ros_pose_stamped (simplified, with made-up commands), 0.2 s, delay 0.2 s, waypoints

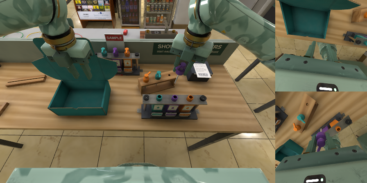R 462 -166 1040, 1 1 -100, -47 -88 -2, 31. L 417 192 1060, 0 0 -100, -9 -100 0, 36. Base. Head 0 55. Camera 142 0 1354, 57 0 -82, 0 -100 0
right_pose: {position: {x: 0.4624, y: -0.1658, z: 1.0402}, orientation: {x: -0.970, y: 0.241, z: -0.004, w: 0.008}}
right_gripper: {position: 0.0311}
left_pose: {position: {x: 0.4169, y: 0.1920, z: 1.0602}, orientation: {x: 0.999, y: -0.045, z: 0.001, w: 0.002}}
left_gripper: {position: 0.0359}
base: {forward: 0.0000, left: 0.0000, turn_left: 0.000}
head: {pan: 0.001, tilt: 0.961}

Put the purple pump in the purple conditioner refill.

right_pose: {position: {x: 0.4159, y: -0.1608, z: 1.0464}, orientation: {x: -0.990, y: -0.138, z: 0.000, w: 0.003}}
right_gripper: {position: 0.0210}
left_pose: {position: {x: 0.4169, y: 0.1923, z: 1.0602}, orientation: {x: 0.999, y: -0.050, z: 0.000, w: -0.001}}
base: {forward: 0.0000, left: -0.0006, turn_left: 0.000}
